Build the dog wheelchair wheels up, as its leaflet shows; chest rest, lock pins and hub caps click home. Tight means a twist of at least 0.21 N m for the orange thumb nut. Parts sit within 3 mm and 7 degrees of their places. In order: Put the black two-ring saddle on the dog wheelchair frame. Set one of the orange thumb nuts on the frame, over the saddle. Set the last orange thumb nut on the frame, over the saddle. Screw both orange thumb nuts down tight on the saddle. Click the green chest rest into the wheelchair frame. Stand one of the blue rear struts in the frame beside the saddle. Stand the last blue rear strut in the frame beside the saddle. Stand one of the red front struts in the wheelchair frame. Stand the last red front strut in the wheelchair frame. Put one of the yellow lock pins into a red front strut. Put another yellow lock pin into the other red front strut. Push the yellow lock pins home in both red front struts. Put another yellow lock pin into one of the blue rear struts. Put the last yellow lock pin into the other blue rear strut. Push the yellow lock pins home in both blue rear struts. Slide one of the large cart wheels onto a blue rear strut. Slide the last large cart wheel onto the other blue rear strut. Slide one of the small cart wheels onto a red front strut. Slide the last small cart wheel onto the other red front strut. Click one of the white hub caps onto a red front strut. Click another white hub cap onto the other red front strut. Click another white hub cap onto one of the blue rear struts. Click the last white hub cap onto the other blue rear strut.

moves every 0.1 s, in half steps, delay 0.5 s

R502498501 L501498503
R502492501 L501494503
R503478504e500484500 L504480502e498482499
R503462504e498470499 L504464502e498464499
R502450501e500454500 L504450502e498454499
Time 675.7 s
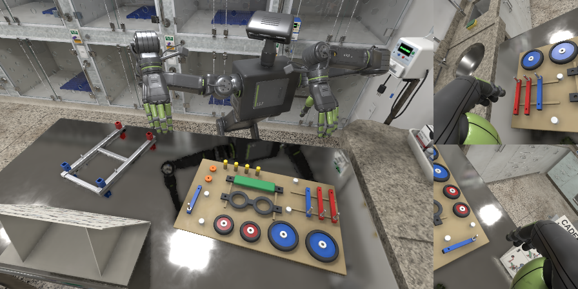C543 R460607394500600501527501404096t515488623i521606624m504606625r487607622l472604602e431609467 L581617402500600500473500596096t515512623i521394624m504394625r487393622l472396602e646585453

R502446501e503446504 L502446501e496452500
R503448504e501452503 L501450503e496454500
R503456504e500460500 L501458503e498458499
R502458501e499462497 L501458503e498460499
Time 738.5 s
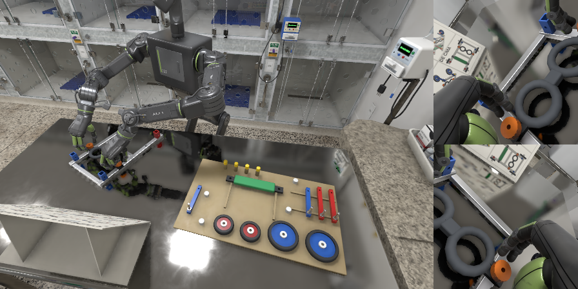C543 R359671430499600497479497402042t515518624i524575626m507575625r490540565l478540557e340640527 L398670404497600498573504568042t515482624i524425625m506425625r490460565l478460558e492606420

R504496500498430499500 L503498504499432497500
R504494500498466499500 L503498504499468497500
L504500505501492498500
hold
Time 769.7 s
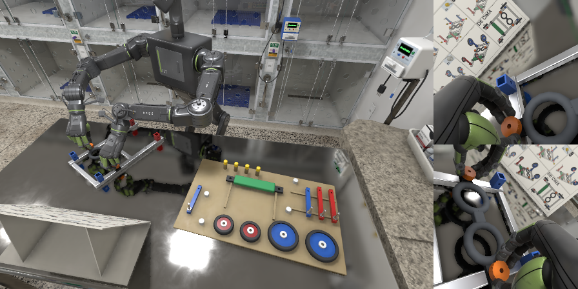C543 R359670430499600495502495400020t514529624i524564626m506563625r490541560l479540555e334628528 L397670402499600497555504584019t516471624i524436625m506437624r490460562l479461556e491619421

R502498501501570498500 L499496502499570502500
R504498502501572498500 L499496502499572502500r500499499l500499499
R504498502502576501500 L498496504499576502500
R504498502502564501500e549498444 L499496506501566503500
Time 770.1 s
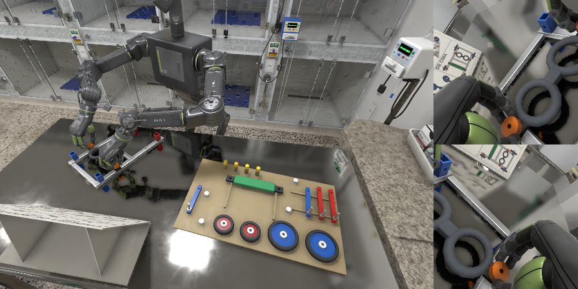C543 R359670430497600496439495421019t514529624i524563625m506563624r490542557l479540552e339631520 L397670402496600499595504530019t515471624i524436625m506437625r490460558l479460553e497617420

R504498502502534501500 L499496506502536501500t501483495r499499499l500499499
Rt505515495m500493497r500501499l500501499
R503498504501502498500
hold
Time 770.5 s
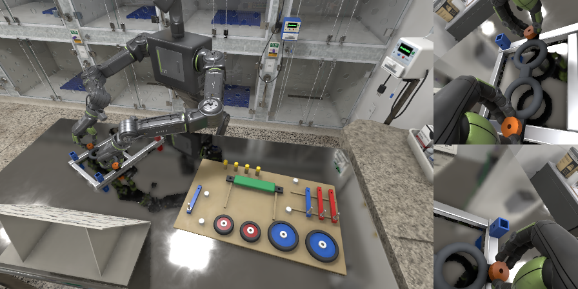C543 R359670430495600498406495465019t514529624i524564625m506563625r490542556l478541551e349633508 L396670401496600501597504477019t515471624i524436625m506437625r490459557l478459552e491621421

hold
hold
R504498502501496498500t503509498i499494499m500496499 L500496504497498501500t501489498i499505499m500504499
R504498502501490498500t500502500i500499500m500499500 L500496504498490499500t500498500i500501500m500501500
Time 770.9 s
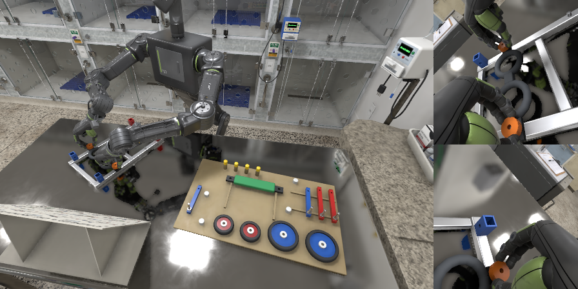C543 R359670430494600499402494480019t515530624i524564625m506563625r490543556l478542551e352633504 L396670401496600503592505462019t515471624i524437625m506437625r490458556l478458551e487622422

R502498501501466498500t500498500i500502500m500502500 L499496502498466499500t500501500i500498500m500498500
R502498501501438498500t500496500i500503500m500504500 L499496502498440499500t500503500i500496500m500496500
R503498504501426498500t500494500i500506500m500507500r500499501l500499501 L498496504497428501500t500505499i500493500m500493500r500501501l500501501
R501498503501428498500m500506499r500497503l501497503e456488552 L498496504497428501500t501504499m500494500r500503503l500500503
